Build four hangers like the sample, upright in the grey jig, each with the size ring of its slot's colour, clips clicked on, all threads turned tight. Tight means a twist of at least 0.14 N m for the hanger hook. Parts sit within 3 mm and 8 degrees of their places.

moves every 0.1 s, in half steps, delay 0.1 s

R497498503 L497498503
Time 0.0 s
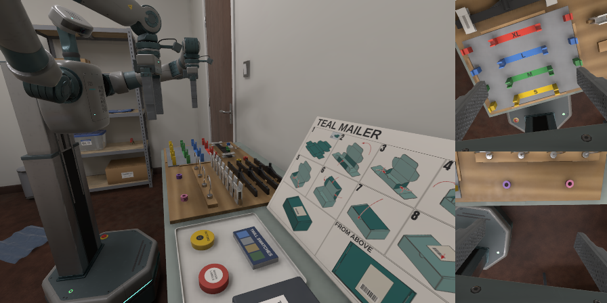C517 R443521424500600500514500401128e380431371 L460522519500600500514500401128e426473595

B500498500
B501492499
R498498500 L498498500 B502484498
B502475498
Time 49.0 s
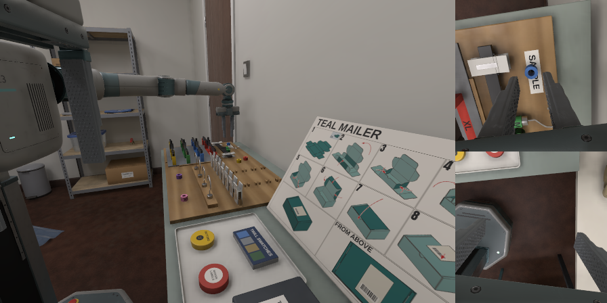C517 R459521297500600500506500400128e393430248 L499572563500600499595500530035e419497533

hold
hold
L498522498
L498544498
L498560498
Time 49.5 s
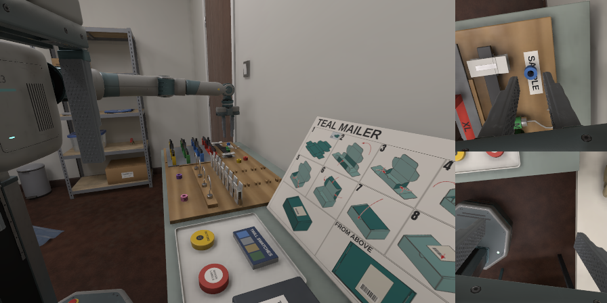C517 R459521297500600500506500400128e393430248 L499572563500600500595500530035e419497533

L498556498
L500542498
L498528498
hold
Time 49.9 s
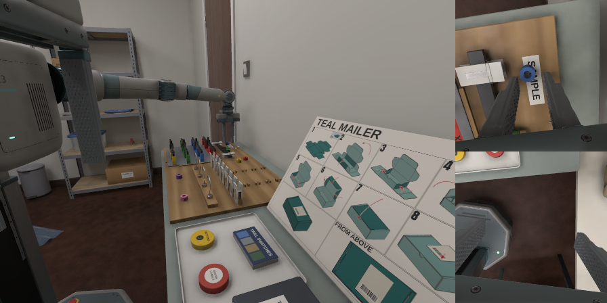C517 R459521297500600500506500400128e393430248 L499582563500600500595500530035e421502532

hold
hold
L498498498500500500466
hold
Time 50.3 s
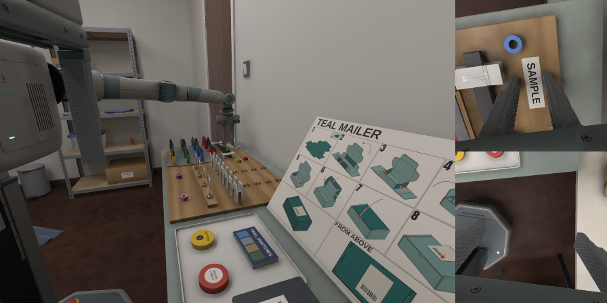C517 R459521297500600500506500400128e393430248 L499584563500600500595500530035e421503531

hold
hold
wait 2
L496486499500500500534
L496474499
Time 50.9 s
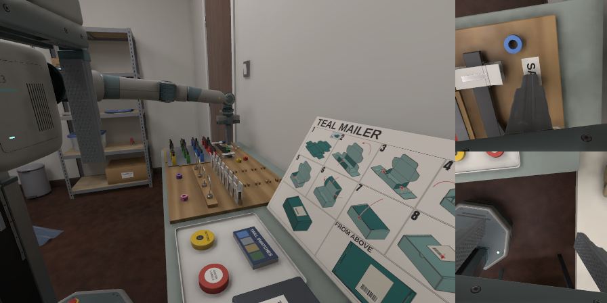C517 R459521297500600500506500400128e393430248 L499584564500600500595500530000e421503531

L491466506
L486464518
L477462532
L469460544
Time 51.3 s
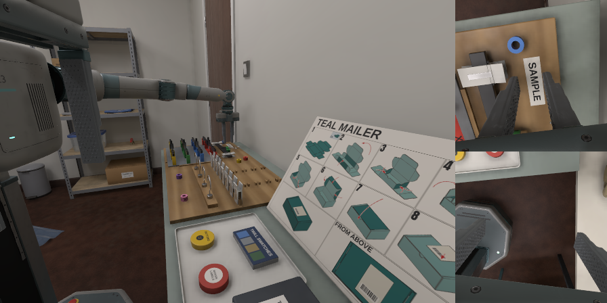C517 R459521297500600500506500400128e393430248 L498580565500600500595500530034e420501532

L468464548
L470468546
L476474536
L481480525
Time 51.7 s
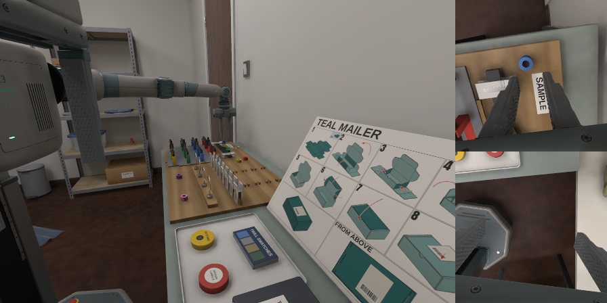C517 R459521297500600500506500400128e393430248 L494574572500600500595500530034e418499534

L487488515
hold
hold
hold
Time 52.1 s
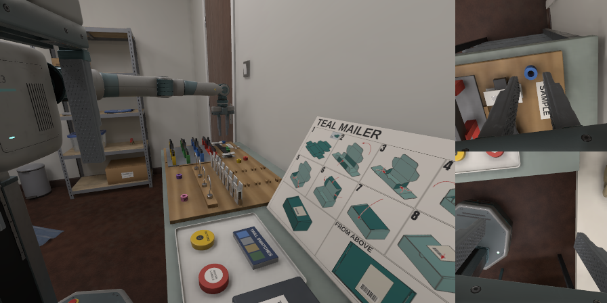C517 R459521297500600500506500400128e393430248 L491572576500600500595500530034e417498535

hold
L497520497
L497542497
L497558497
L500556498
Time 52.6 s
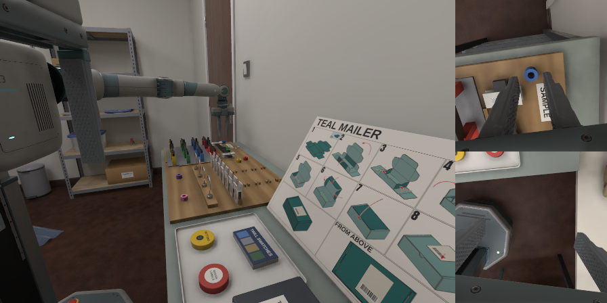C517 R459521297500600500506500400128e393430248 L491575576500600500595500530034e418499534

L498542498
L498526498
L495512497
L497504497
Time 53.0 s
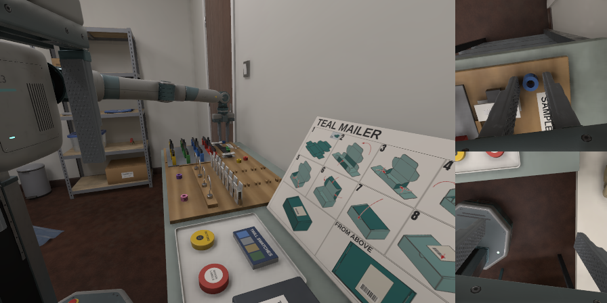C517 R459521297500600500506500400128e393430248 L492583576500600500595501530034e419504533

hold
hold
L498498498502500498466
hold
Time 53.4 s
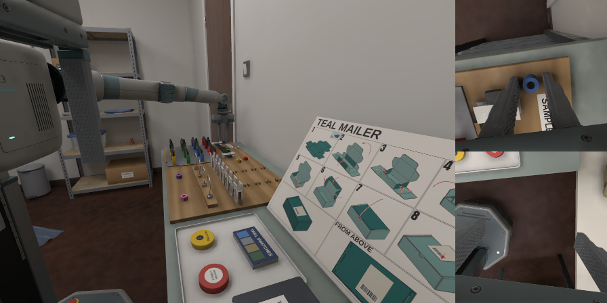C517 R459521297500600500506500400128e393430248 L492584576500600500595500530034e419504533

hold
L496496499500500500500
hold
hold
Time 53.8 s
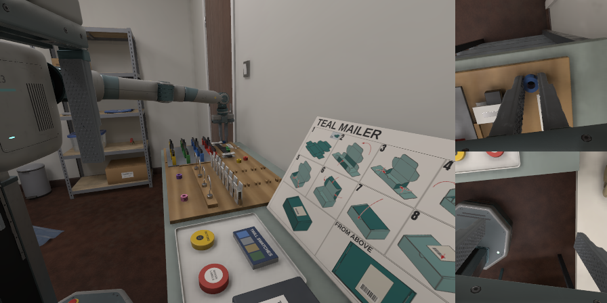C517 R459521297500600500506500400128e393430248 L491584576501600500595499530020e418504534

hold
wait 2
L495496497
hold
hold
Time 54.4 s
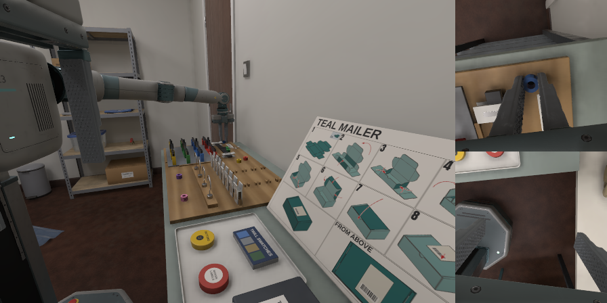C517 R459521297500600500506500400128e393430248 L491584576500600500595500530020e418504534

hold
L495478495
L492458492
L480434476498500500500
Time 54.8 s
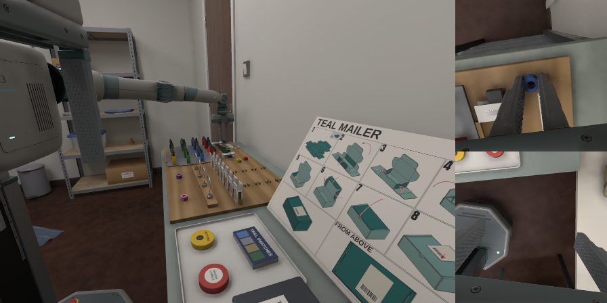C517 R459521297500600500506500400128e393430248 L491583576500600500595500530020e417503534

L467422456496500499500
L448424434493500497500
L433434415489502496500
L422450401487502497500e391476554
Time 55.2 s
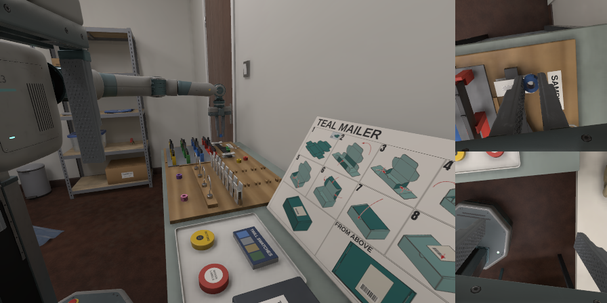C517 R459521297500600500506500400128e393430248 L486571569501600499595499530020e406497542

L418462392485500497500
L415472388485500499500
L415476388485500499500
L418476392487500497500
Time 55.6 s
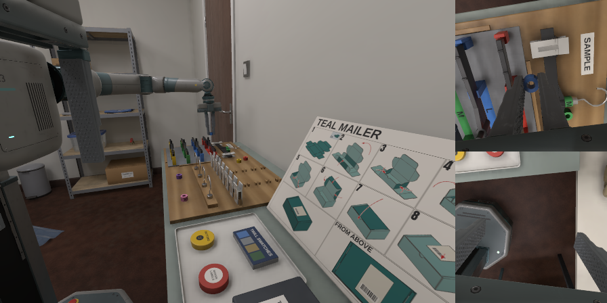C517 R459521297500600500506500400128e393430248 L473565551503600493595499530020e387494550

L423478397487500497500
L432480409489500498500
L443484423489500498500
L456488442492500500500
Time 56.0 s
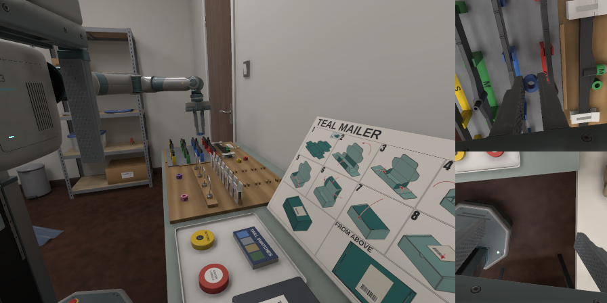C517 R459521297500600500506500400128e393430248 L461562535505599487595499530020e373494554

L468490460
L482492475
hold
L497498495
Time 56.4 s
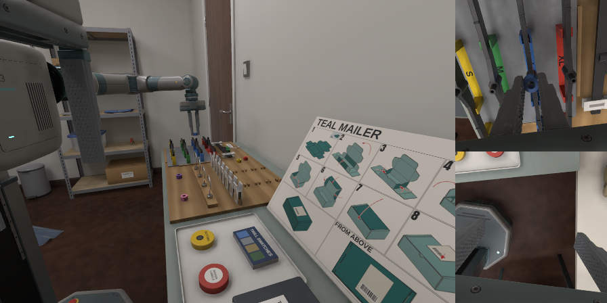C517 R459521297500600500506500400128e393430249 L456560529505599484595500530020e368494555

hold
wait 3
L500498500
hold
hold
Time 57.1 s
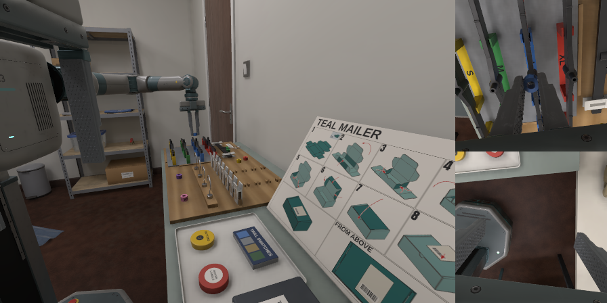C517 R459521297500600500506500400128e393430249 L456560529505599484595500530020e368494555

hold
hold
L500508492
L502516483
L504518481
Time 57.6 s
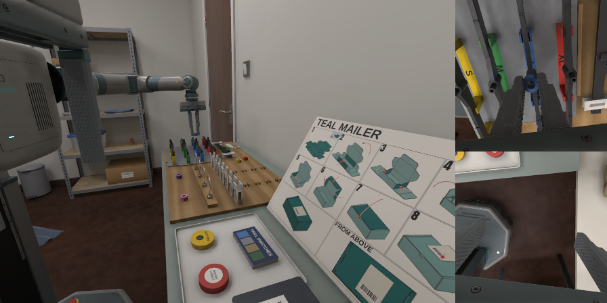C517 R459521297500600500506500400128e393430248 L456561528505599484595500530020e369494555

L504510483
L503504487
L502500489
L500500490
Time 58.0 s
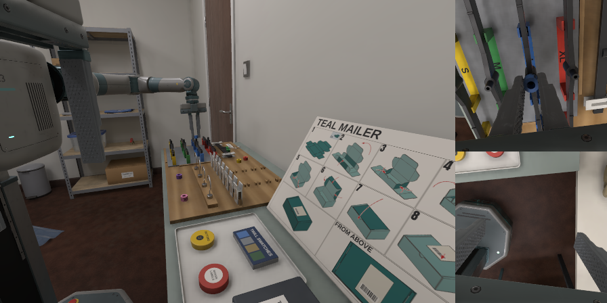C517 R459521297500600500506500400128e393430249 L457563526505599484595500530020e370494554

L500500492
L501502494
L499502496
hold
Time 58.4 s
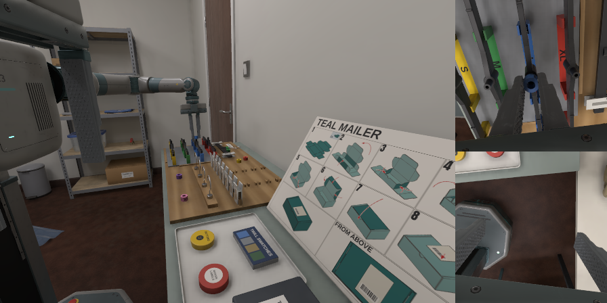C517 R459521297500600500506500400128e393430249 L457564525505599484595500530020e371494554

L499500496
hold
hold
L499500496509500502500
L499500496520500506500
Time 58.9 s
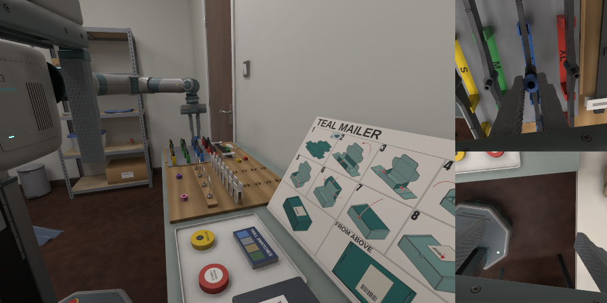C517 R459521297500600500506500400128e393430249 L457564525505599484595500530020e371494554

L500502498527500508500
L500504498524500507500
L500508498515500505500
L498510498
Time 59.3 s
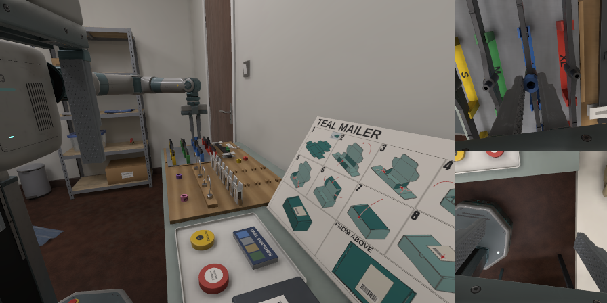C517 R459521297500600500506500400128e393430249 L457565525501600498595500530020e375494553

L498510498
L498508498
L498506498
hold
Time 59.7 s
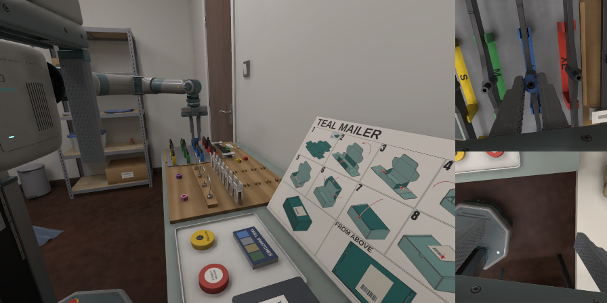C517 R459521297500600500506500400128e393430248 L457567525500600500595500530020e377495553

hold
hold
L498498498500500500515
hold
hold
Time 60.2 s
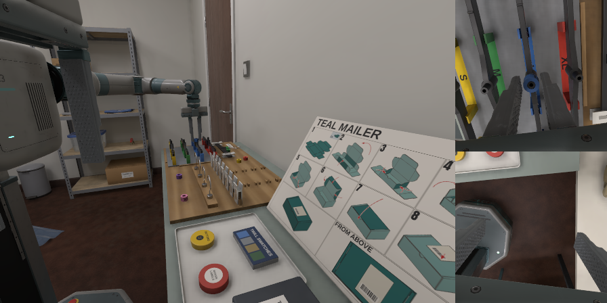C517 R459521297500600500506500400128e393430248 L457567525500600500595500530035e377495553

hold
L500488498
L502472498
Re502500502 L516458490e523484495
L540452478500502500500
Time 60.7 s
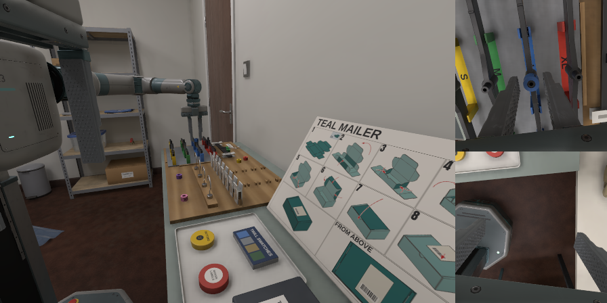C517 R459521297500600500506500400128e393430248 L457566525500600500595500530035e377495553

L570464464
L594486452500504500500
L607510447500504500500
L612522444502506500500e617502448
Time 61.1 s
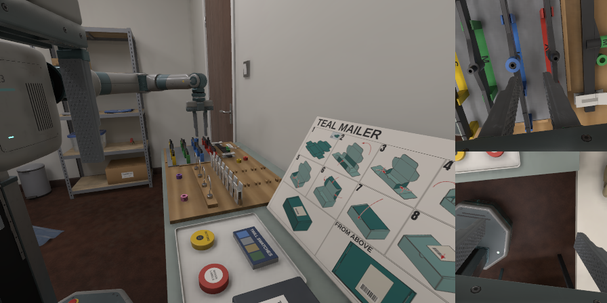C517 R459521297500600500506500400128e393430249 L467560520500600500596500529035e387492550

L612524444e615504445
L612522444502504498500e615506439
L612522444500504498500e612510433
L612526444500506498500e612512425
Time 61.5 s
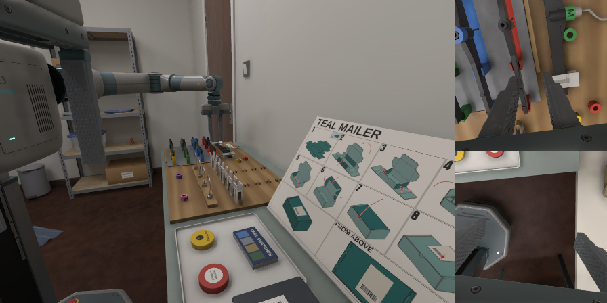C517 R459521297500600500506500400128e393430249 L486564511500600500596500527035e407493542

L612526444e607510420
L607524447502504498500e598514416
L596520451502504498500e588516418
L581518459502504498500e573514426
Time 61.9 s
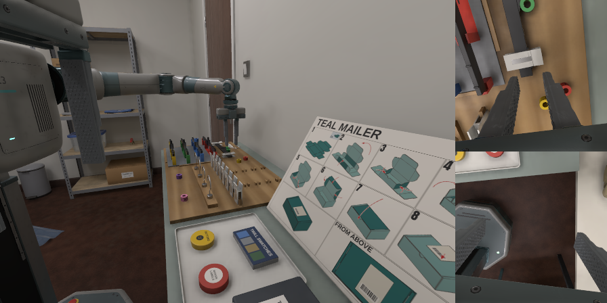C517 R459521297500600500506500400128e392431249 L505568502499600500597501524035e424494529

L564514467
L546510477502502498500
L529502485
L515502493
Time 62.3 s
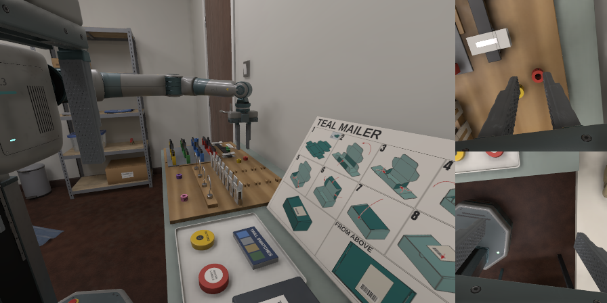C517 R459521297500600500506500400128e392431249 L517571495500600500598500522035e435496518

hold
hold
L498498500
hold
hold
